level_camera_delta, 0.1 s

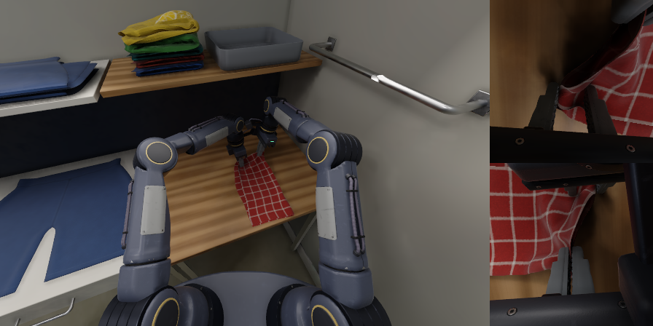R 65 549 573, -21 97 -7, -33 -1 94, 2. L -21 608 570, 12 99 3, 34 -1 -94, 28. Base. Head 0 47. Camera 1382, 0 73 68, 100 0 0

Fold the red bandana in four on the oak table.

R500500500500500500499 L500503497500500500497 B500500500
